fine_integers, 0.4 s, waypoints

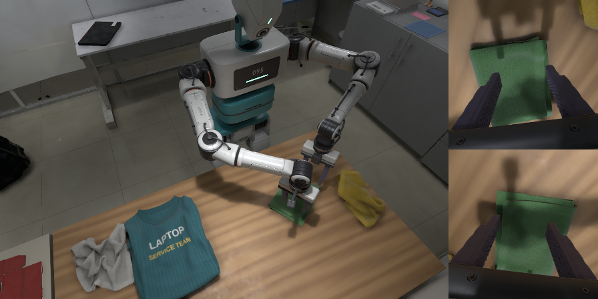R 565 -53 903, -2 14 -99, -88 -46 -5, 71. L 495 81 902, 11 -9 -99, 88 48 5, 68. Base. Camera 870 -481 1835, -57 26 -78, 44 90 -3
56513,-5254,90338,-25955,15649,1330,7085,49501,8067,90170,15317,25787,-324,6832,0,0,0

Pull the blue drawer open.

56497,-5323,90321,-25954,15650,1331,7085,49496,8055,90167,15318,25786,-325,6832,-295,4,-896
